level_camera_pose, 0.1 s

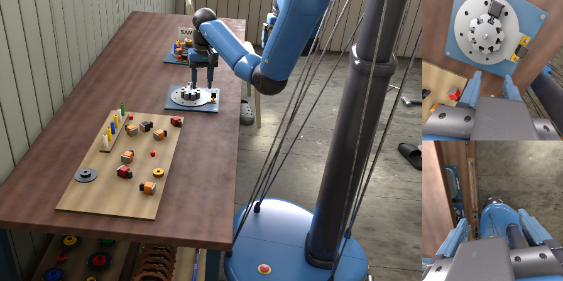R 304 676 1757, 0 100 0, 99 0 12, 94. L 4 686 1380, -1 100 1, 99 0 17, 42. Base. Camera 783, 3 55 83, 100 -5 0
R576669689500600500599500512094 L501671595499600501599500517042 B500500500

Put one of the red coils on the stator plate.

L492674583499600500594501534042
